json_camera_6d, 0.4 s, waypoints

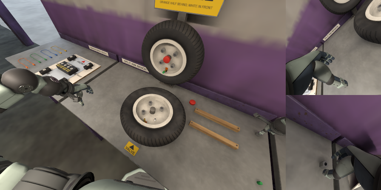R 674 204 595, 1 66 75, 93 -28 22, 26, tips 12 13 104, 13 66 105, 6 37 62, -9 34 55. L -295 15 563, -1 65 76, -22 74 -64, 70, tips 13 2 105, 18 -81 105, 3 -81 105, -10 -81 102. Base. Camera 637, 0 -65 -76
{"right": {"position": [0.674, 0.204, 0.595], "rotation": [-0.357, -0.702, 0.616, 0.934, -0.278, 0.224], "gripper": 0.026, "thumb": [0.012, 0.013, 0.104], "index": [0.013, 0.066, 0.105], "middle": [0.006, 0.037, 0.062], "ring": [-0.009, 0.034, 0.055]}, "left": {"position": [-0.295, 0.015, 0.563], "rotation": [0.975, 0.173, -0.139, -0.222, 0.739, -0.637], "gripper": 0.070, "thumb": [0.013, 0.002, 0.105], "index": [0.018, -0.081, 0.105], "middle": [0.003, -0.081, 0.105], "ring": [-0.010, -0.081, 0.102]}, "base": [0.000, 0.000, 0.000]}

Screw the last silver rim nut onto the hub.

{"right": {"position": [0.674, 0.222, 0.622], "rotation": [-0.413, -0.685, 0.600, 0.910, -0.320, 0.262], "gripper": 0.027, "thumb": [0.013, 0.013, 0.104], "index": [0.014, 0.067, 0.106], "middle": [0.006, 0.037, 0.061], "ring": [-0.009, 0.034, 0.054]}, "left": {"position": [-0.295, 0.014, 0.564], "rotation": [0.975, 0.172, -0.139, -0.222, 0.738, -0.638], "gripper": 0.070, "thumb": [0.013, 0.002, 0.105], "index": [0.018, -0.080, 0.106], "middle": [0.003, -0.080, 0.105], "ring": [-0.010, -0.081, 0.102]}, "base": [0.000, 0.000, 0.000]}
